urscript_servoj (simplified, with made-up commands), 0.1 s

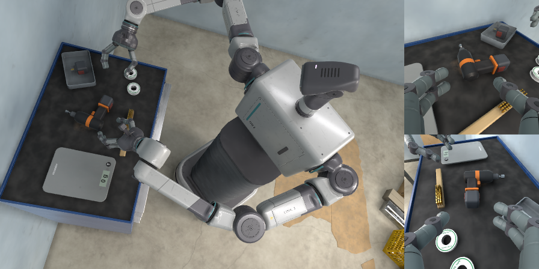R joints 89 121 -95 106 -41 53 -163, 407 -550 129, 64 45 -62, 58 -81 0, 65, tips 0 -42 145, 12 40 146, -12 40 146. L joints 79 -6 -76 62 -98 40 -106, 545 -351 115, 22 -81 -54, -97 -26 0, 65, tips 0 41 146, 12 -42 147, -12 -40 147. Torso joints 281. Camera 704 28 1142, -38 -16 -91, -78 58 23
right: servoj([1.5545, 2.1185, -1.6608, 1.8544, -0.7090, 0.9211, -2.8392])
right: rq_move(124)
right: set_thumb([0.000, -0.042, 0.145])
right: set_index([0.012, 0.040, 0.146])
right: set_middle([-0.012, 0.040, 0.146])
left: servoj([1.3847, -0.1077, -1.3278, 1.0761, -1.7116, 0.6898, -1.8495])
left: rq_move(123)
left: set_thumb([0.000, 0.041, 0.146])
left: set_index([0.012, -0.042, 0.147])
left: set_middle([-0.012, -0.040, 0.147])
set_torso([0.281])

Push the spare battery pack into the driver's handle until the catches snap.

right: servoj([1.5541, 2.1268, -1.6463, 1.8458, -0.7038, 0.9452, -2.8398])
right: rq_move(122)
right: set_index([0.012, 0.041, 0.146])
right: set_middle([-0.012, 0.040, 0.147])
left: servoj([1.4106, -0.0407, -1.3153, 1.1671, -1.7060, 0.7252, -1.8104])
left: set_thumb([0.000, 0.042, 0.146])
left: set_index([0.012, -0.040, 0.147])
left: set_middle([-0.012, -0.041, 0.147])
